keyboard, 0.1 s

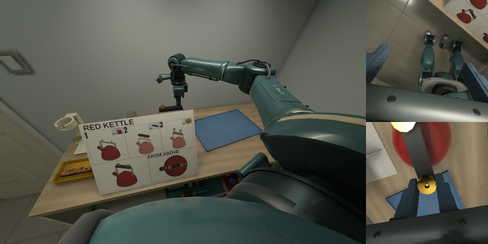R -24 373 538, 0 100 1, -12 -1 99, 25. L -363 66 66, 0 100 0, 82 0 57, 110. Base. Head -34 43. Camera 565, 0 68 73, 100 0 0

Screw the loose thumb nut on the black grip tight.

R> e3 x25
